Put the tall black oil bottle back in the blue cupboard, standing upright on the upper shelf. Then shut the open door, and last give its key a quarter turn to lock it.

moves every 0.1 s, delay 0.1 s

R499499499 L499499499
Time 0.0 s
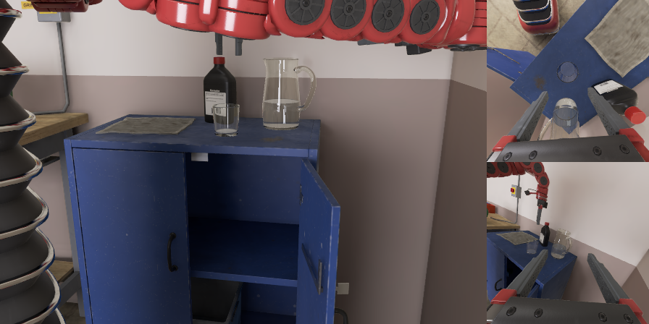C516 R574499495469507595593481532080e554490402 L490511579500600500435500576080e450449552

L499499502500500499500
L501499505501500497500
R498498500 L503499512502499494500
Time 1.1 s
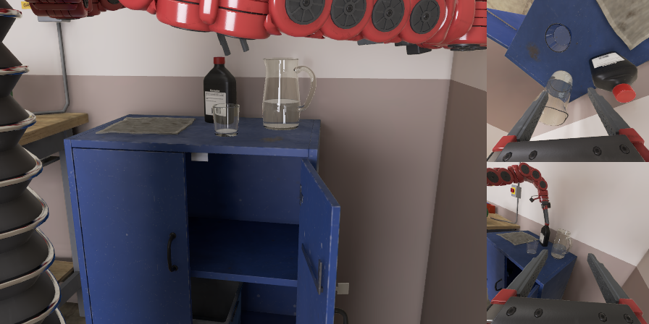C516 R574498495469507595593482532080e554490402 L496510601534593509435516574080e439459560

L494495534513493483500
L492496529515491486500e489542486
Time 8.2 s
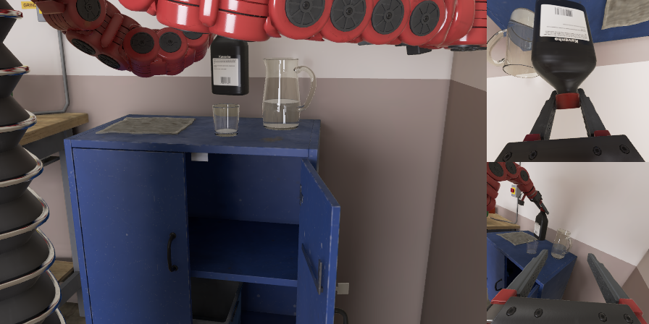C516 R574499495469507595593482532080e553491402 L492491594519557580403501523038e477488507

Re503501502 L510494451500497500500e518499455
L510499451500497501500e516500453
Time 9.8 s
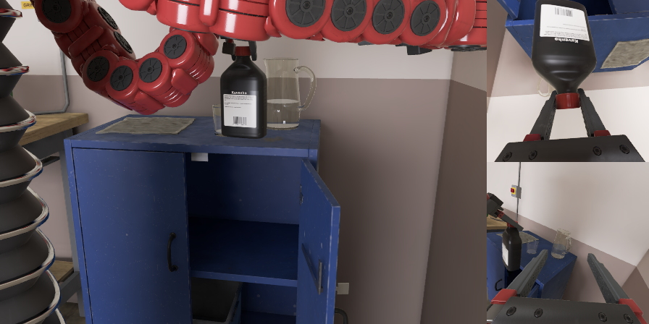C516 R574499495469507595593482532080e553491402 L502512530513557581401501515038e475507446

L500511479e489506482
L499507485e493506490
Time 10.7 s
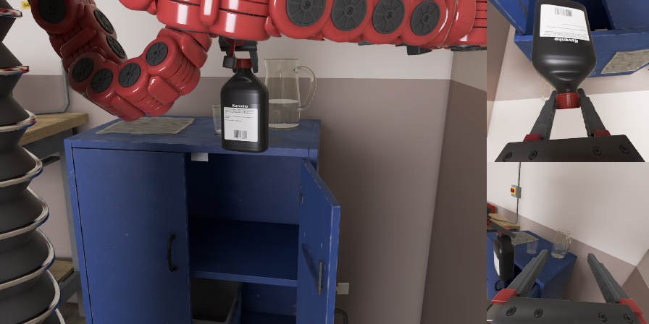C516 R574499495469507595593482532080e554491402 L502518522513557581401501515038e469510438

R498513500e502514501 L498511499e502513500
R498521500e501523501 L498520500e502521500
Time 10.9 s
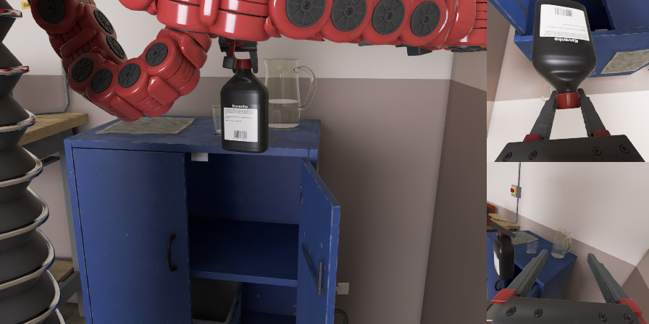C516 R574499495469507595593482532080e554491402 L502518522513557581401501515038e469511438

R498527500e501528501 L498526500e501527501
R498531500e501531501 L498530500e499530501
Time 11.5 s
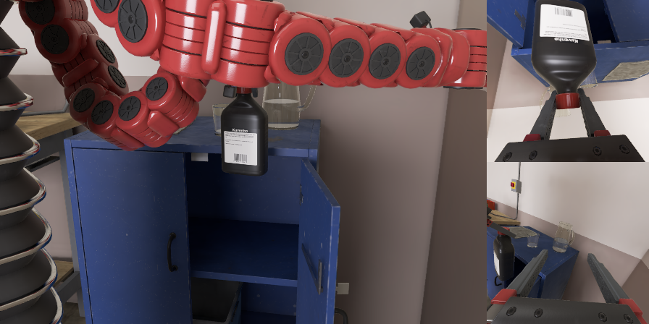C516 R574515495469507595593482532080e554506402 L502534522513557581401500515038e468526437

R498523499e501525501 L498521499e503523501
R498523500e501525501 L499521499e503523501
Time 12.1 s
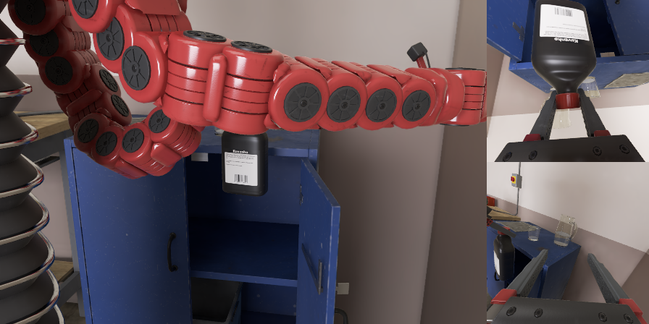C516 R574528495469507595593482532080e554519402 L502547522513557581401501515038e469539437

hold
hold
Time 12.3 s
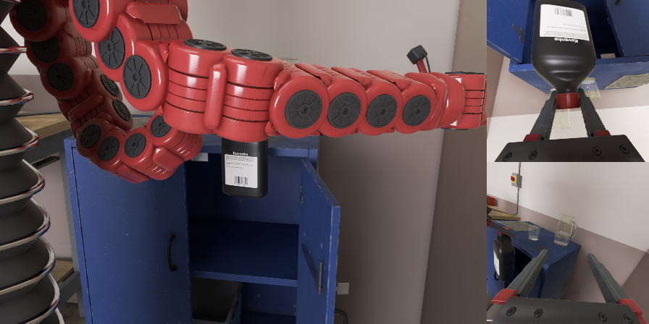C516 R574528495469507595593482532080e554520402 L502548522513557581401501515038e469540437

hold
hold
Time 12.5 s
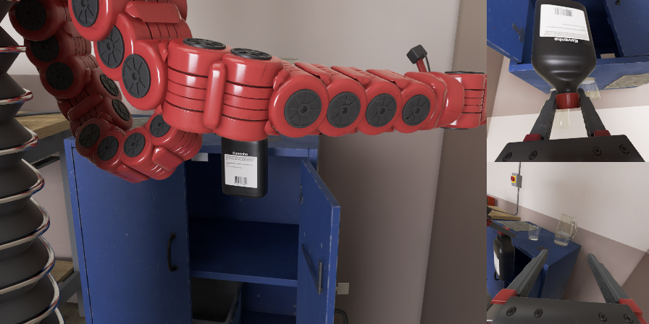C516 R574528495469507595593482532080e554520402 L502548522513557581401501515038e469540437

L498500499
L498504500
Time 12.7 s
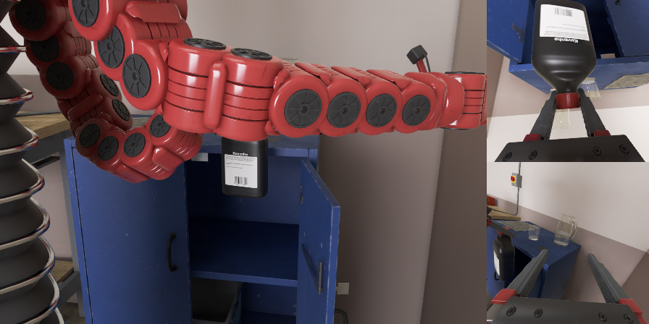C516 R574529495469507595593482532080e554520402 L502548522513557581401501515038e469540437

L498510500
L499516500
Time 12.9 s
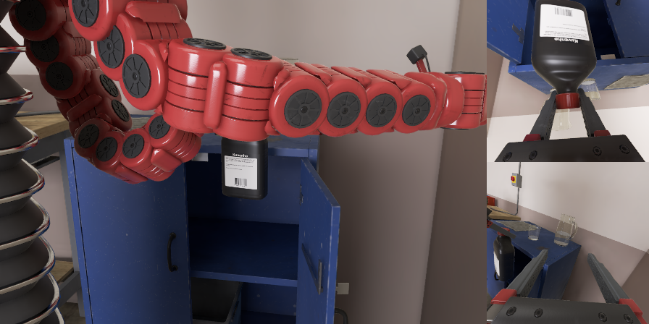C516 R574529495469507595593482532080e554520402 L502549522513557581401500515038e468541437

L499523500500499500500
L499529501
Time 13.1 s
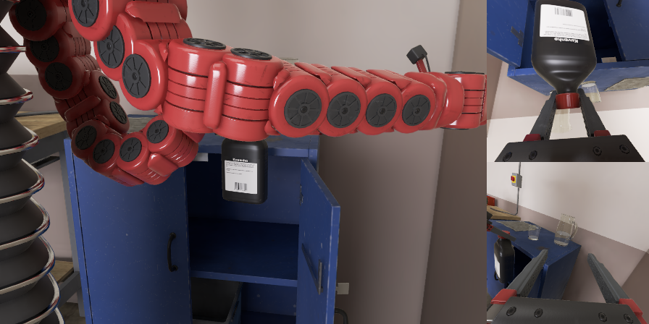C516 R574529495469507595593482532080e554520402 L502553522513557581401500515038e467543438

L499536502499499501500
L499541503
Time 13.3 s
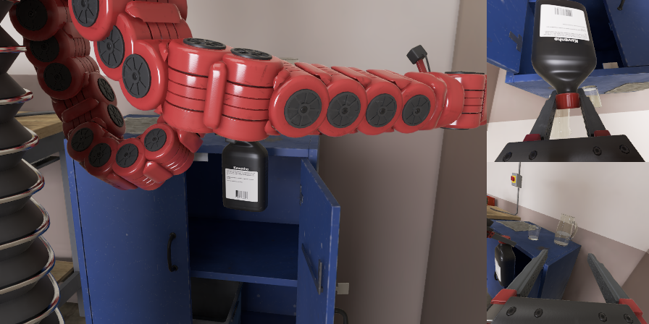C516 R574529495469507595593482532080e554520402 L502559523511557582401500514038e465547439

L499544505e485523507
L499545506e484523507
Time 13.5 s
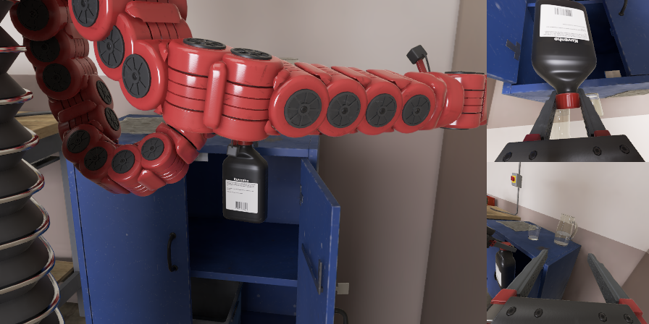C516 R574529495469507595593482532080e554520402 L503567524511557581401499513038e463552440

L499545508e485523509
L499545510e487522511
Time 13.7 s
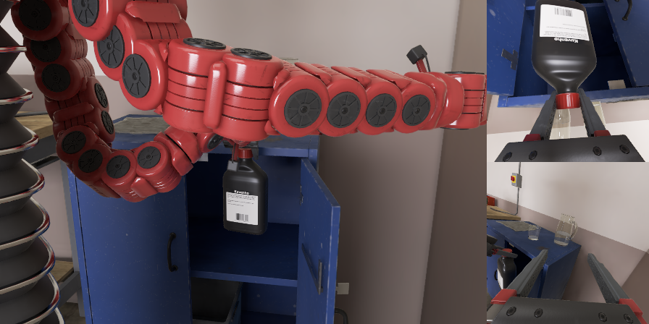C516 R574529495469507595593482532080e554520402 L503576525511557581401500513038e460556442

L500544513500501500500e490521513
L500542516e492520515
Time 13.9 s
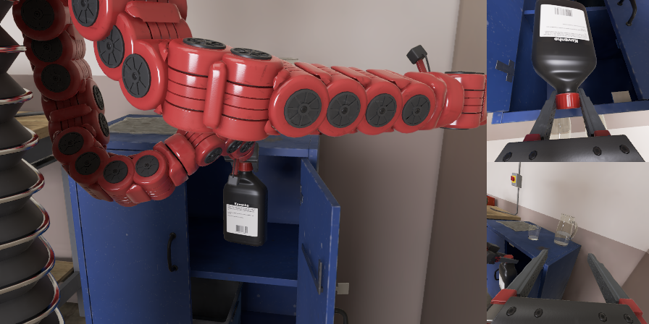C516 R574529495469507595593482532080e554520402 L503585527511557581401499513038e457561444

L500541519499502500500e493520519
L500538523499502499500e495518521
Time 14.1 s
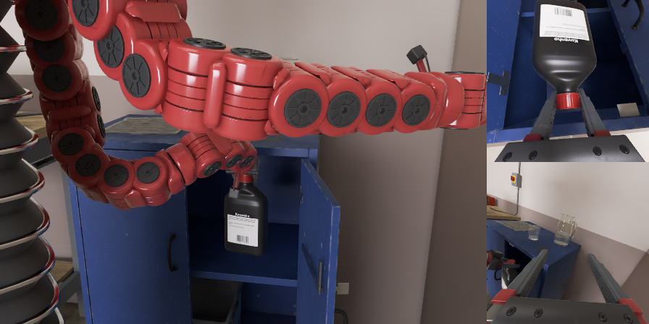C516 R574529495469507595593482532080e554520402 L503594530511557582401499514038e455565447

L501534527499503499500e498516524
L502531531e500515526
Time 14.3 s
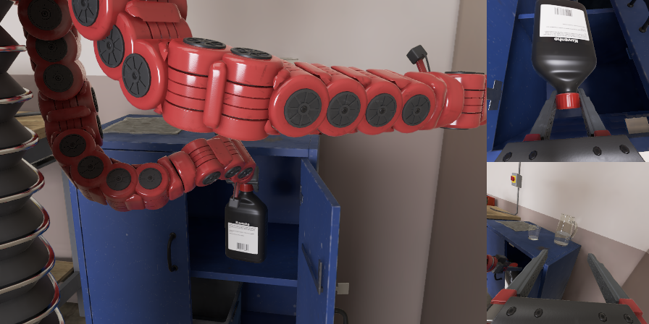C516 R574529495469507595593482532080e554520402 L503600534512557581401499515038e454569451

L502526535500503500500e503513530
L502522539500503500500e504511533
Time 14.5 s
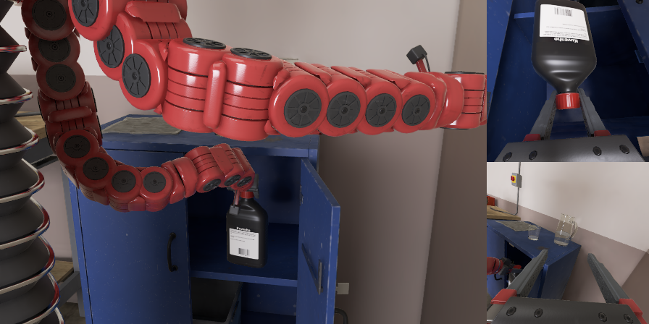C516 R574529495469507595593482532080e554520402 L504608541513558581401499516038e454572455

L502517541500503500500e505508535
L503513543500503499500e506506537
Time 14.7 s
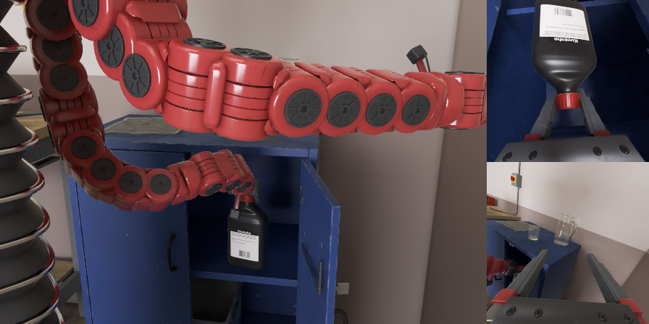C516 R574529495469507595593482532080e554520402 L505613548514557581402499518038e455575461

L504509542500503499500e506504537
L503506540500503499500e506502536
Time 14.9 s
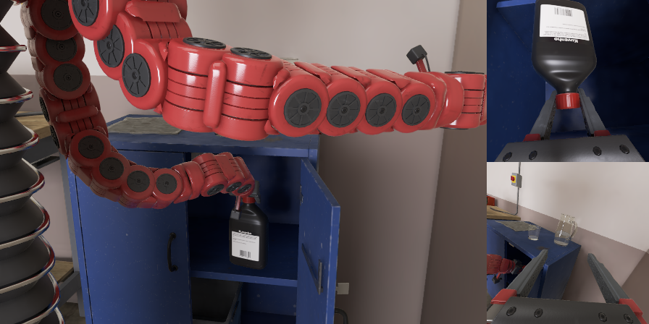C516 R574529495469507595593482532080e554520402 L506617556515557580402499519038e456576468

L504505534e505501532
L502505529500502500500e504501528
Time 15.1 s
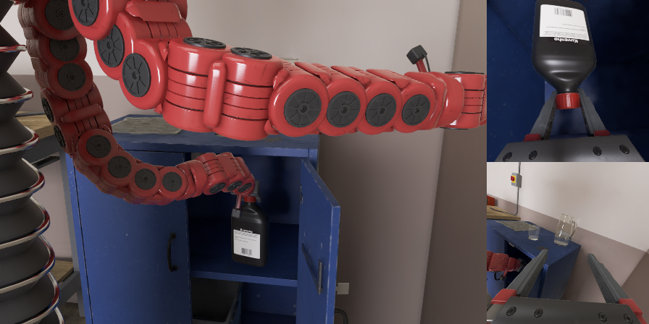C516 R574529495469507595593482532080e554520402 L507619563517557580402499521038e457577474

L502505523e503501523
L502505517e502501519
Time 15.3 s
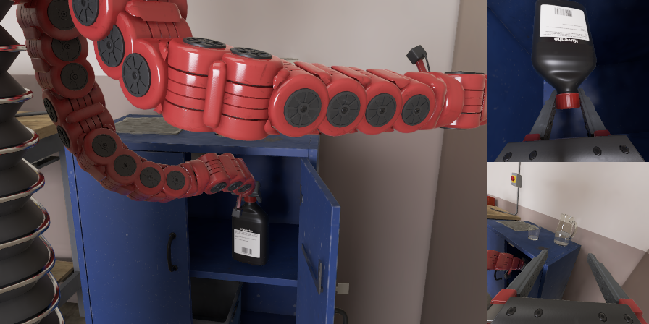C516 R574529495469507595593482532080e554520402 L507621568517558580402499522038e457578480

L501505511500501499500e501502514
L500504507e501501509
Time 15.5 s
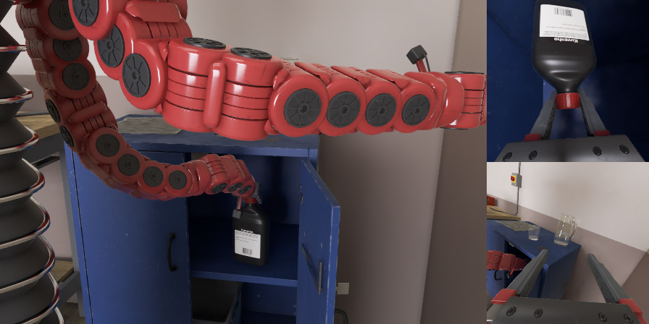C516 R574529495469507595593482532080e554520402 L508623571518558580402499522038e458578483

L499505502
L499503500
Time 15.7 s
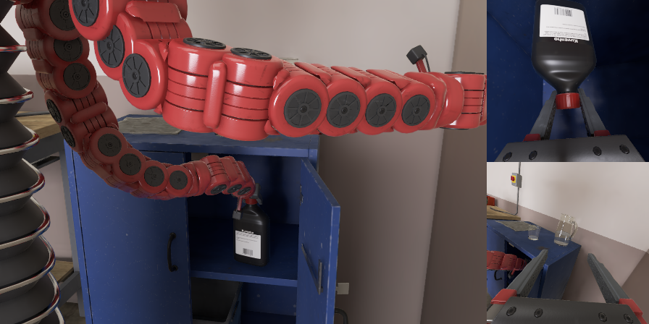C516 R574529495469507595593482532080e554520402 L508624572518557580403500523038e458579485

L500502499
hold
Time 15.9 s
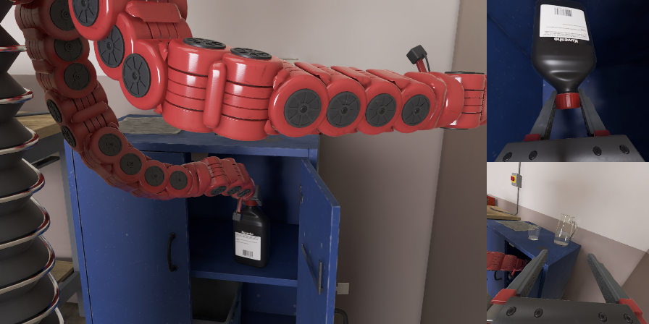C516 R574529495469507595593482532080e554520402 L508626573518558580403500523038e458579485

hold
R498499500
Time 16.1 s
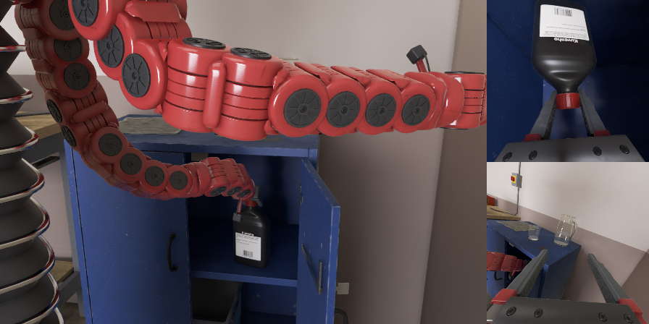C516 R574529495469507595593482532080e554520402 L508626573518557580403500523038e458579486

L499499500
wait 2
L499500500500500500540
R498499500 L499500499500500500540
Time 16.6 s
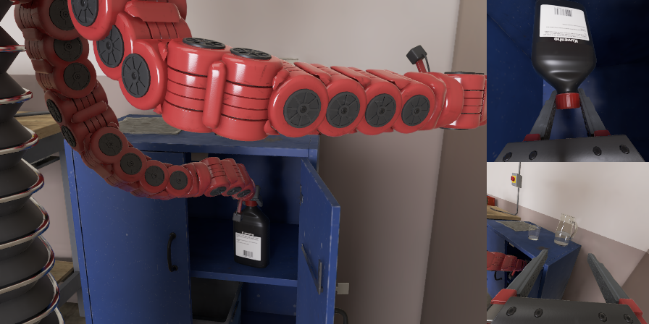C516 R574529495469507595593482532080e554520402 L508626573518558580403500523038e458579486

L499500499500500500540
L499500499500500500540
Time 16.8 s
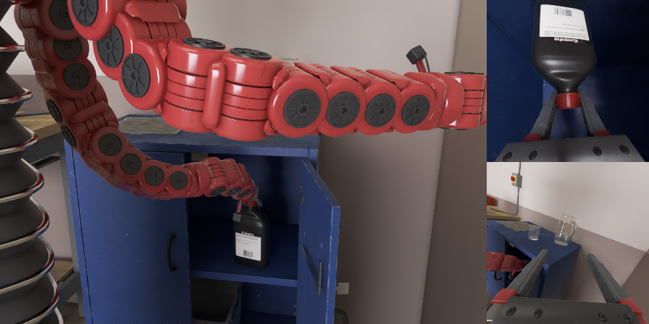C516 R574529495469507595593482532080e554520402 L508626573518557580403500523038e458579486

L499499500500500500528
R498499500 L499498500
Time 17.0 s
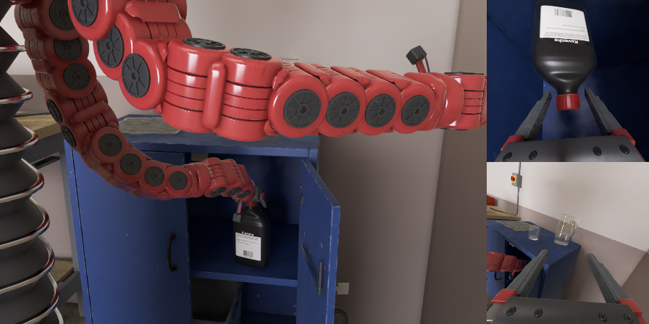C516 R574529495469507595593482532080e554520402 L508626572518557580403500523067e458579486

R498500500 L498497499
R498503499499500499500 L498496496
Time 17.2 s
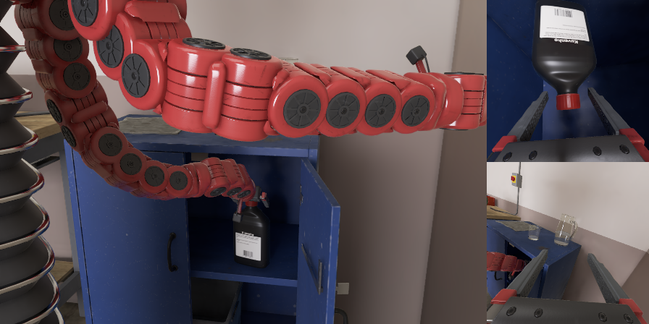C516 R574529495469507595593482532080e554520402 L508626572518558580403500523080e458579486

R498508498497499499500 L497493490500501500500
R498513498495499499495 L497490484
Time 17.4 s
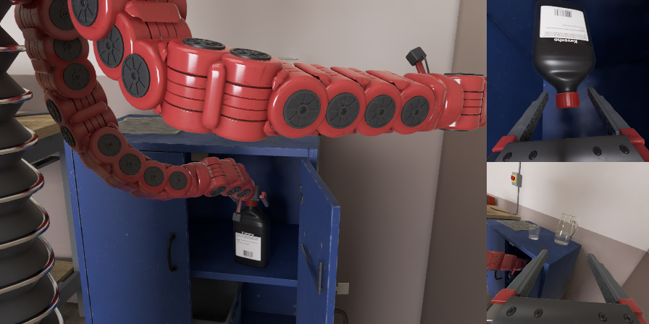C516 R574529495469507595593481532080e554520402 L508626572518558580403500523080e458579485

R496521497493498499500 L494486476500502500500
R495527496492498498486 L493482471500503500500
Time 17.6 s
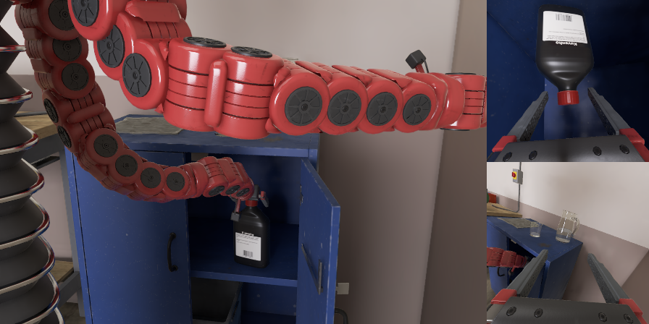C516 R574533494468511594592482534077e554520402 L507624568519558579403500524080e457579482

R494534496490498498500 L491485466498505500500
R493538496489498498490 L490491464497508500495
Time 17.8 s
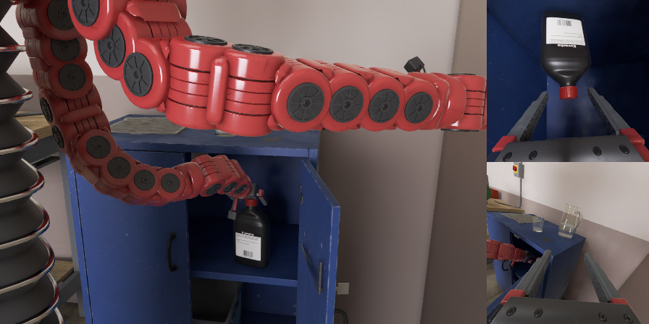C516 R573537494467515593592483535066e555519402 L506621564521558579403500526080e455578476

R492541495489498498500 L491499466496512501500
R492542495489497497490 L491508470495515502491
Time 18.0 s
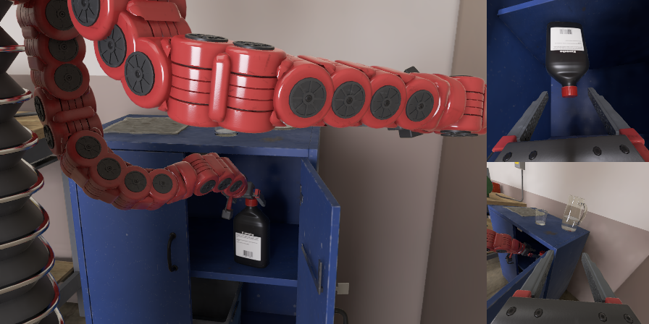C516 R572546493465523591591485538056e555519402 L504619556526560576405501532080e452577470

R492541494489498497500 L494514475495518503500e481502487
R491540495490498497491 L496521479495520504497
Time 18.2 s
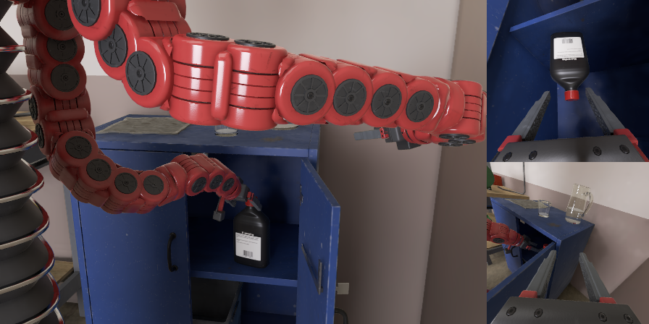C516 R571554492464529589590486541046e555520403 L502621550532563571409500541071e448577465

R490539495490498498500 L496522483496521504500
R490537495491498497491 L495524484496521503497
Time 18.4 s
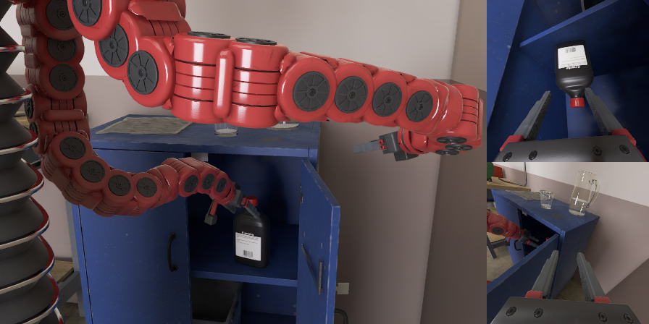C516 R569562491464535587590488542037e555520404 L502625547539566564415499552068e444578464

R491535495491498497500 L493524483497521503500
R491535494492499497490 L490522482497521503496
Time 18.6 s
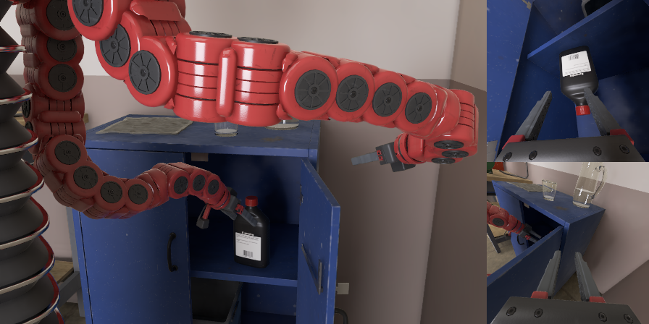C516 R568568490463540584589489544028e556521405 L501630544546568557423499563065e439581466

R490537493492499497500 L485521479498522502500
R490538493492499497491 L479520476498522501495
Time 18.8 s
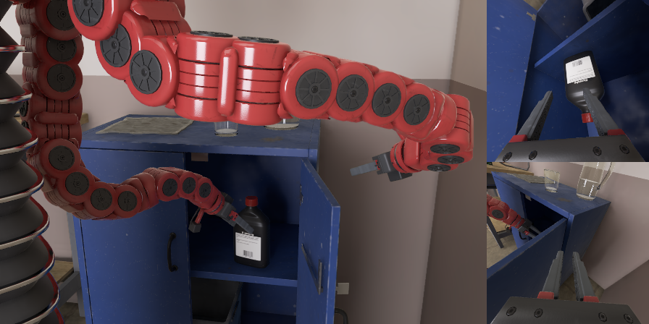C516 R566575489463544582588490546018e556522406 L499634541551570549432498573061e431585469

R489539493491498497500 L472519472499522500500
R489541492491498496500 L468518470500521498496
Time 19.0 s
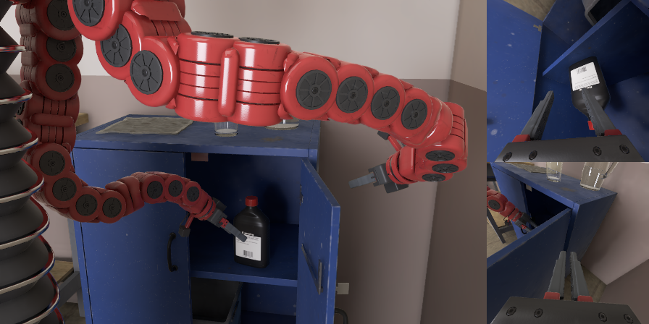C516 R564583488463549579588491547008e555523407 L495638536557571541443498582056e422587473

R489543490491498496500 L462518466501519497500
R489544489491498496492 L458518465502517495495
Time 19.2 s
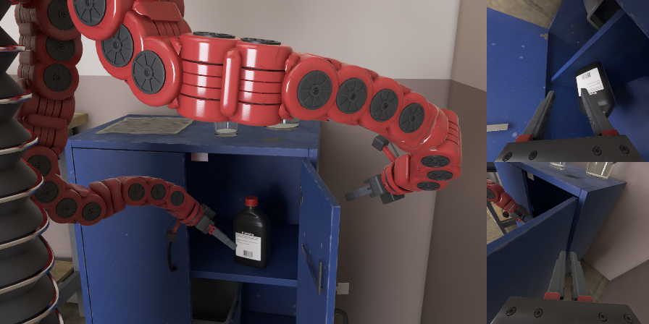C516 R562591486463554576587492549008e555525409 L488642531563571533455498589052e410589476

R488543489491498496500 L456516466502515493500
R489543489491498496500 L455515470502512491495
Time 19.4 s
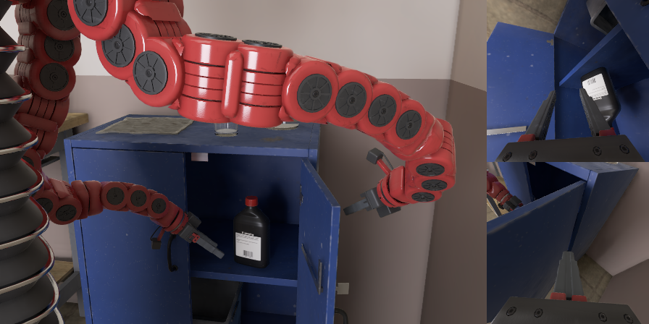C516 R560599484463558572586493550000e555527410 L480645524568568527464498593047e396588478

R491541488492498496500 L455513478502508490500
R492539488492497497500 L458512487502505489495
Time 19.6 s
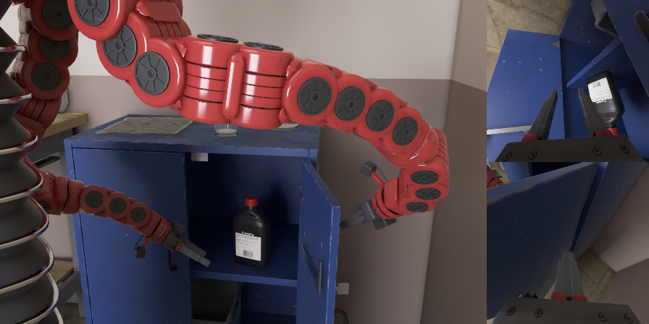C516 R559605483463562570586493551000e554530411 L474647520572565523470499596042e383584483

R492538488492496498500 L461511494502502488500
R493538489491496498500 L462511499502499487496
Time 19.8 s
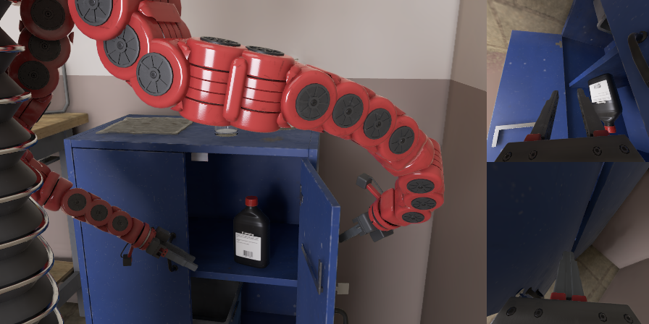C516 R557614480463566565584495554000e554533413 L464650517578559520475500597037e374580491

R493535490492496498500 L466509502502497486500
R493530492493496498500 L472507502501496487500
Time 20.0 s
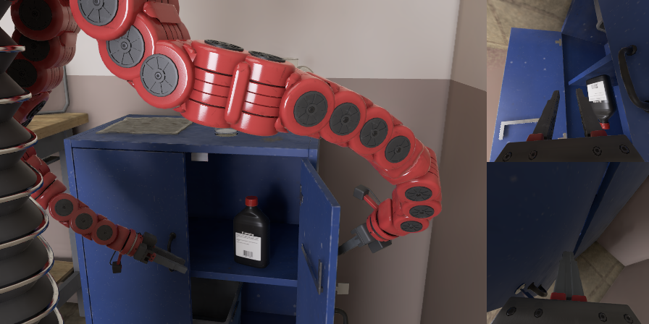C516 R556622478462570560583497556000e554537415 L458652517583552521475502597033e369579499

R495522494495496498500 L479506501500496490500
R496515496496497499500 L486504500500496493500
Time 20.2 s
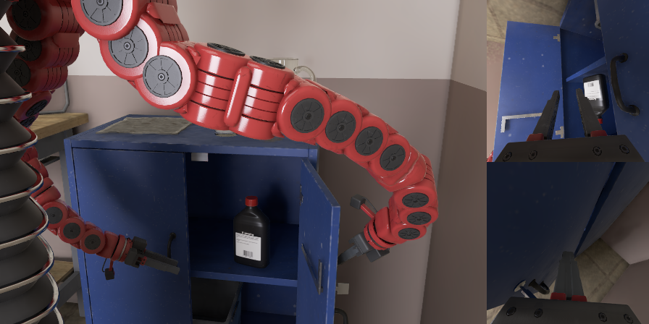C516 R555626477461572557582498558000e553541417 L454652518585547522473503596033e366580501

R498507496
L497500499
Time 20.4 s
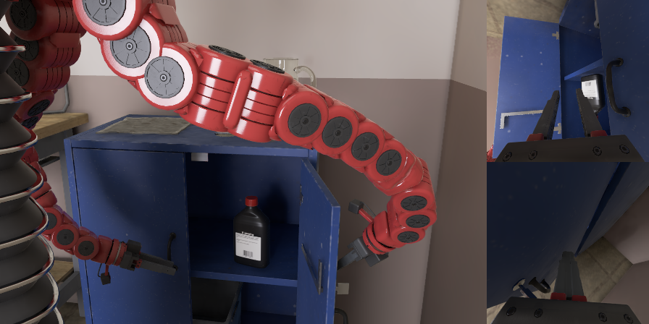C516 R554630476460574554580500560000e553543419 L451653519587542525471505596033e365582501

L499500499
R500499500
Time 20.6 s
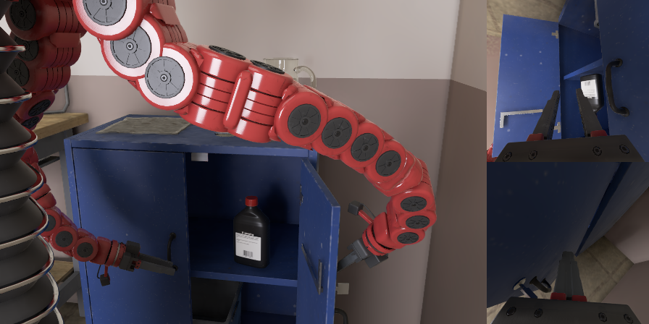C516 R554630476460574554580500560000e553544419 L451654519587542525470505595033e365583500

hold
hold
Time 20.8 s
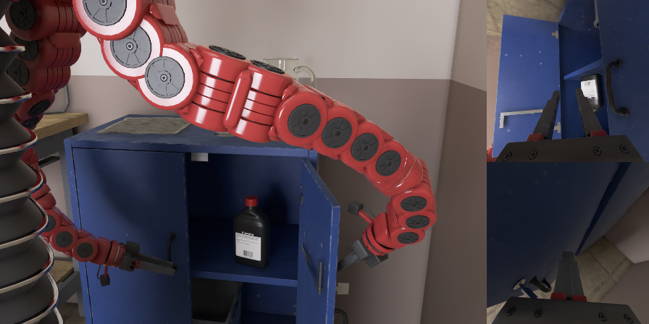C516 R554630476460574554580500560000e553544419 L451654519587542525470505595033e365583500

R499499500
hold
R498497500 L500499499
hold
